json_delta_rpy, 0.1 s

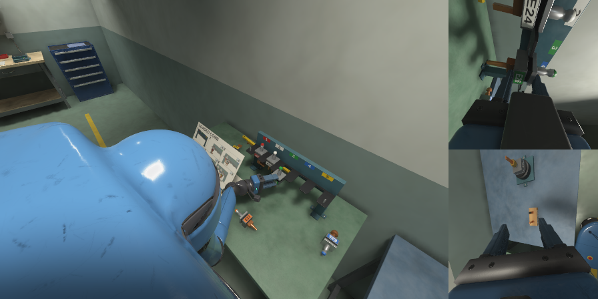R 455 -375 330, 51 -22 -83, -85 -22 -47, 63. L 589 402 189, 95 -30 0, 0 1 100, 42. Base. Head 57 42. Camera 77 71 905, 40 62 -67, 84 -54 0

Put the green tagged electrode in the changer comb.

{"left": {"position": {"x": 10.6, "y": 1.9, "z": 0.2}, "grip": 0.34}}
